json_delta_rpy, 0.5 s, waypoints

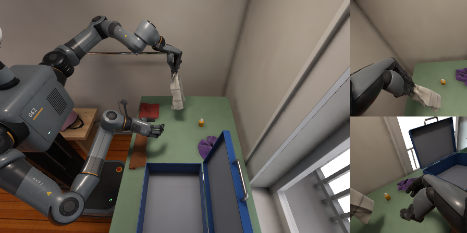R 538 70 162, 51 63 -58, 78 -63 0, 45, tips 17 16 123, 26 78 125, 6 78 124, -15 78 121. L 625 274 341, 11 -14 -98, -81 -59 -1, 0, tips 15 -37 124, 23 -44 123, 6 -51 125, -13 -47 121. Base. Camera 666 -450 825, -5 65 -76, 100 5 -2

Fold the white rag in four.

{"right": {"rotation": {"roll": 0.2, "pitch": -0.1, "yaw": -0.2}, "grip": 0.46, "thumb": {"thumb_x": 0.0, "thumb_y": 1.9, "thumb_z": 0.0}, "index": {"index_x": 0.0, "index_y": -1.0, "index_z": 0.0}, "middle": {"middle_x": 0.0, "middle_y": -1.0, "middle_z": 0.0}, "ring": {"ring_x": 0.0, "ring_y": -1.5, "ring_z": 0.0}}, "left": {"position": {"x": 0.2, "y": -0.7, "z": 0.4}, "rotation": {"roll": 0.1, "pitch": 0.0, "yaw": -0.1}, "thumb": {"thumb_x": 4.4, "thumb_y": -21.0, "thumb_z": -7.6}, "index": {"index_x": -0.5, "index_y": 7.2, "index_z": -2.8}, "middle": {"middle_x": 0.0, "middle_y": 6.5, "middle_z": -3.6}, "ring": {"ring_x": 0.4, "ring_y": 0.0, "ring_z": 0.0}}}
